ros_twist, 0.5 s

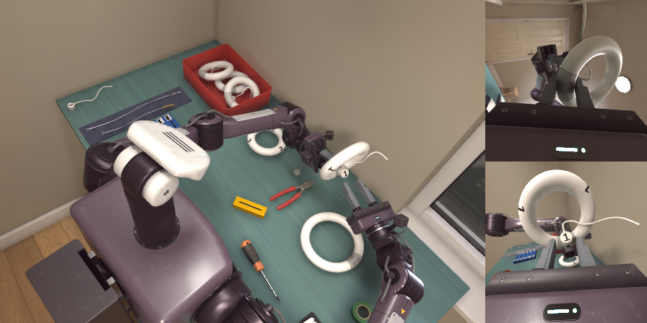R 561 -140 292, 34 93 11, 94 -34 -7, 34. L 583 -74 275, -24 -91 35, -5 37 93, 29. Base. Camera -76 -290 1134, 45 38 -81, 73 -68 8

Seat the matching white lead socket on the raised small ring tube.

right_twist: {linear: {x: -0.006, y: -0.013, z: 0.000}, angular: {x: 0.00, y: 0.00, z: 0.00}}
right_gripper: {position: 0.034}
left_twist: {linear: {x: 0.000, y: 0.000, z: 0.000}, angular: {x: 0.00, y: 0.00, z: 0.00}}
left_gripper: {position: 0.001}
cmd_vel: {linear: {x: 0.000, y: 0.000}, angular: {z: 0.000}}
